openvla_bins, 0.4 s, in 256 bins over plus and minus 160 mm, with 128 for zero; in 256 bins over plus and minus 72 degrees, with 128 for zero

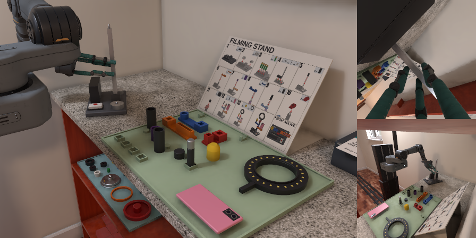R -254 -197 1237, 97 11 23, -16 -42 89, 38. Camera 1386, -1 -90 -43

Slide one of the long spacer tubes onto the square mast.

108 129 117 125 128 129 105
